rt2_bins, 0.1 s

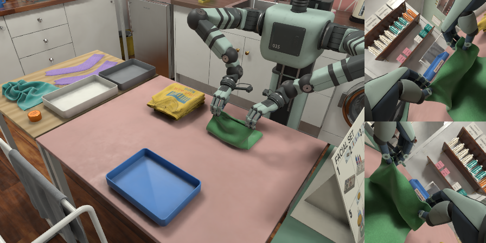R 535 -69 890, 46 6 -88, 87 13 47, 1, tips 13 36 102, 17 51 105, 3 49 105, -11 46 102. L 540 71 901, 46 -16 -87, -83 26 -49, 0, tips 14 -37 102, 17 -51 105, 3 -49 105, -10 -44 102. Base. Camera 1354 400 1534, -63 -51 -59, -63 78 0

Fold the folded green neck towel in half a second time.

0 126 128 127 128 126 128 255 128 128 128 128 128 128 128 128 128 128 128 128 126 129 127 128 126 128 255 128 128 128 128 128 128 128 128 128 128 128 128 128 128 128
